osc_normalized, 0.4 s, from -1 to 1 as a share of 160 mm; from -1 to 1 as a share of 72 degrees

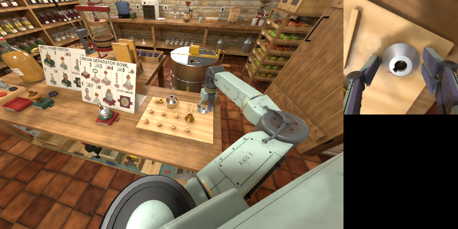R 634 -425 28, 0 0 -100, -20 -98 0, 66. Base. Head -22 48. Camera 229 -30 557, 62 -25 -74, -38 -93 0

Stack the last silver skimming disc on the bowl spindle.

[0.001, -0.001, 0.000, 0.000, 0.000, 0.000, 0.06, 0.000, 0.000, 0.000, 0.000, 0.000]
